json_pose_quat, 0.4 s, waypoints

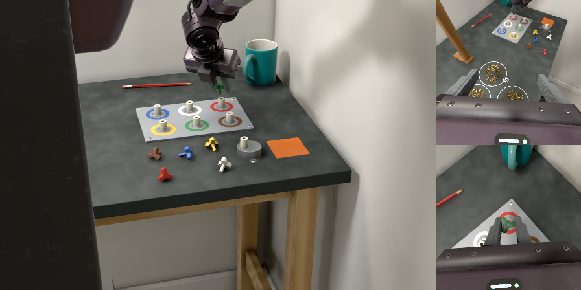R 601 -391 64, 44 -31 -84, -58 -81 0, 24. L 402 82 205, 35 -72 -60, -91 -42 -2, 110. Camera -745 -58 708, 84 -20 -50, -24 -97 -1
{"right": {"position": [0.601, -0.391, 0.064], "rotation": [0.085, 0.913, -0.294, 0.269], "gripper": 0.024}, "left": {"position": [0.402, 0.082, 0.205], "rotation": [0.230, 0.752, -0.486, 0.381], "gripper": 0.110}}

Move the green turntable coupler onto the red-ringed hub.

{"right": {"position": [0.607, -0.397, 0.056], "rotation": [0.097, 0.899, -0.333, 0.267], "gripper": 0.001}}
